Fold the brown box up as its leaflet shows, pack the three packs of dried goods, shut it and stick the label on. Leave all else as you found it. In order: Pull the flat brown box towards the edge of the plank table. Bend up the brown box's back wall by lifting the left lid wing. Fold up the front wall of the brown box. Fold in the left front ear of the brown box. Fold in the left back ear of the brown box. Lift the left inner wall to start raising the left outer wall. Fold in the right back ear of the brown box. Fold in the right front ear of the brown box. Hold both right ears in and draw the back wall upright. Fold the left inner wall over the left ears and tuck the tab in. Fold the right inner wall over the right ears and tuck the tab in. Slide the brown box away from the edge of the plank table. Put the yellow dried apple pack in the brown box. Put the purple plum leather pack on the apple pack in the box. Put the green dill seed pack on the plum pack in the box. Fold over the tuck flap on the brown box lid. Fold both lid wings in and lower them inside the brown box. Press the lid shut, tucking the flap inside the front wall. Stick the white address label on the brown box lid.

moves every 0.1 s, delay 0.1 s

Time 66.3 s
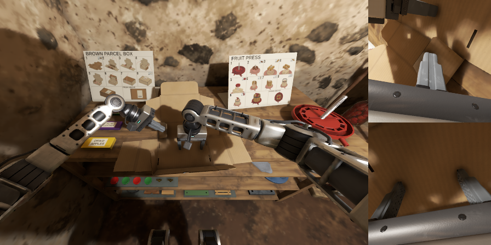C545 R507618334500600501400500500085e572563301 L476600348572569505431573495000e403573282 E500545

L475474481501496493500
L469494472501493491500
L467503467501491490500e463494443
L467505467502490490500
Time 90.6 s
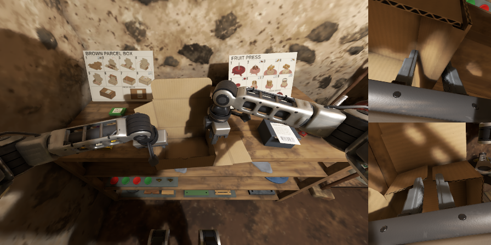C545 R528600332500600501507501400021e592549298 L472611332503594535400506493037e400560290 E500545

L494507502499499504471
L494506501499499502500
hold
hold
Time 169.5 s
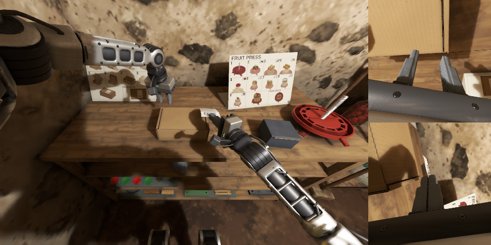C545 R524582350462514591501401515000e588595245 L480585375507598520407500536035e433512310 E500545

R456511510498498500500 L547507502
R462522503497499500500 L543510501500501500500
R477524496497500500500 L528515500
R491520493497500500500 L512520500
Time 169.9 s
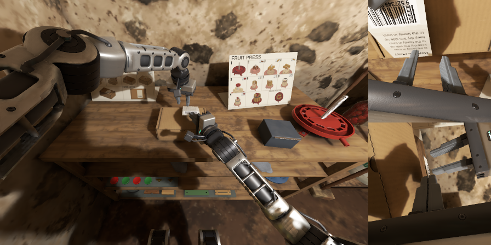C545 R505587355460516590500402518000e571600252 L501588376507598519407500536035e452519311 E500545

R499511496 L502522501
R500504499 L501522501
L500514500
hold
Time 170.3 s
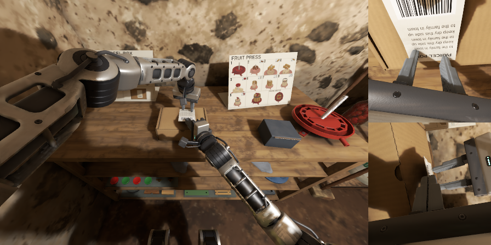C545 R503592353460519590500402521000e568601249 L505597376507598519407500537035e456526311 E500545

R500499499
hold
R500500500500500500500
hold
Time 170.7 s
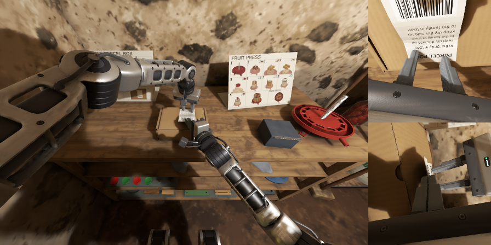C545 R503592353460519590500402521000e568601249 L505597376507598520407499537035e456526311 E500545

hold
hold
R500500501500500500514
hold
R500501500
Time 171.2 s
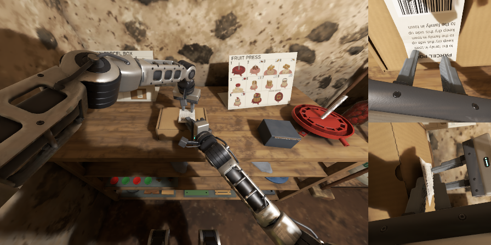C545 R503592353460519590500402521014e568601250 L505597376507598520407499537035e456526311 E500545

R500500487500499501500
R500499470
R499508467499500500500
R496520477498500500500
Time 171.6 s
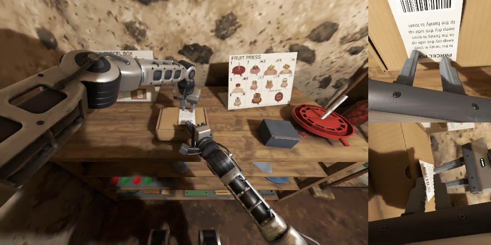C545 R503592345460519590501402521014e569602244 L505597376507598520407499537035e456526311 E500545

R495525491497500500500e496501486
R495523503e496500499
R497514506499500500500e496500503 L499506495
R499505503 L499506488
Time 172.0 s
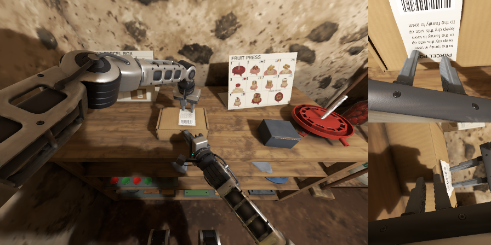C545 R501602342460521589501403524014e567602236 L505597376507598520407499537035e456526311 E500545

L499506481
R500501501 L499506478
L499506478
L499506478
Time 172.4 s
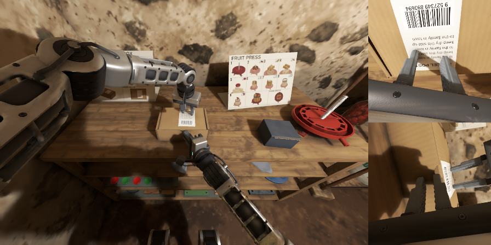C545 R501602342460521589501403524014e566602236 L504597370507597521407499537035e451521312 E500545

L499505478
L499505478
L499505479e494491499
L499505478
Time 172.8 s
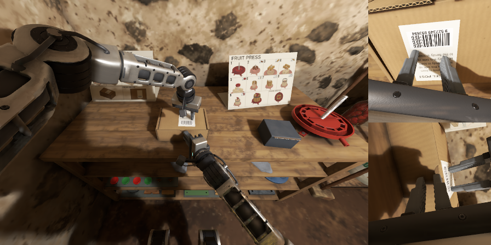C545 R501602342460521589501403524014e566602236 L504597362507597521407499537035e446517311 E500545

L499505478
L499505478
L499504484
L499504491
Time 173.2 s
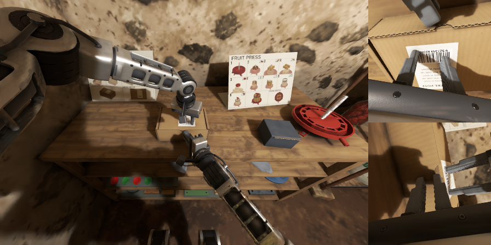C545 R501603342460522589501403524014e566602236 L504597355507597521407499537035e444513311 E500545

hold
hold
L496484497498499500540
R501499499500500500540 L490466497498499500540e486479494
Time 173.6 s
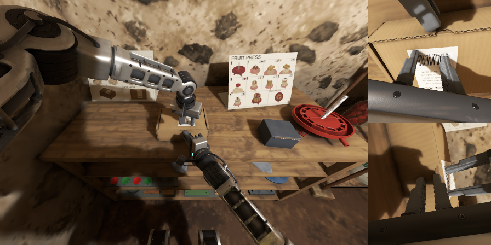C545 R501602342460522589501403524014e566602236 L504597353507598520407499537035e443512311 E500545

R510491488500500500540 L477464498500500499540e475475491
R521483478500500500540 L464474496500500500515e465481490
R532482486499500500526 L457478496e461484488
R540483499 L457479496e461486485
